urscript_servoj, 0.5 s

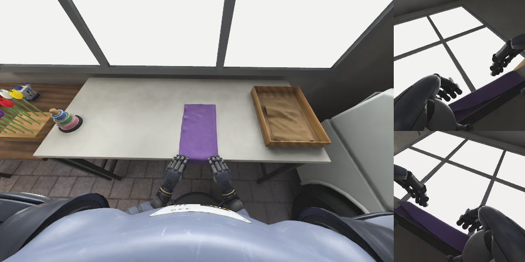R joints -30 5 -17 84 -14 54 8, 335 -54 -15, 84 44 -32, 29 15 95, 61, tips 15 9 124, 21 84 126, 4 85 125, -13 85 122, -27 87 109. L joints -13 31 -57 85 -138 -64 150, 330 76 -15, 86 -39 -32, -29 13 -95, 60, tips 15 -9 124, 21 -84 125, 4 -84 125, -12 -84 121, -28 -87 109. Torso joints 721. Base. Head 3 58. Camera 120 4 638, 53 3 -85, 6 -100 0
servoj([-0.5207, 0.0960, -0.2889, 1.4727, -0.2456, 0.9480, 0.1480]) # right
rq_move(94) # right
set_thumb([0.015, 0.009, 0.124]) # right
set_index([0.021, 0.084, 0.126]) # right
set_middle([0.004, 0.085, 0.125]) # right
set_ring([-0.013, 0.085, 0.122]) # right
set_little([-0.027, 0.087, 0.109]) # right
servoj([-0.2273, 0.5324, -0.9981, 1.4829, -2.4103, -1.1245, 2.6263]) # left
rq_move(96) # left
set_thumb([0.015, -0.009, 0.124]) # left
set_index([0.021, -0.084, 0.125]) # left
set_middle([0.004, -0.084, 0.125]) # left
set_ring([-0.012, -0.084, 0.121]) # left
set_little([-0.028, -0.087, 0.109]) # left
set_torso([0.721])
set_base([0.000, 0.000, 0.0000])
set_head([0.0576, 1.0114])

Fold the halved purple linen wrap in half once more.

servoj([-0.5063, 0.1647, -0.3598, 1.5595, -0.1325, 0.8552, 0.0848]) # right
set_thumb([0.015, 0.008, 0.124]) # right
set_ring([-0.013, 0.084, 0.122]) # right
servoj([-0.2289, 0.5609, -0.9729, 1.5738, -2.3802, -1.0565, 2.5945]) # left
rq_move(94) # left
set_thumb([0.015, -0.008, 0.125]) # left
set_ring([-0.012, -0.085, 0.121]) # left
set_head([0.0554, 1.0105])
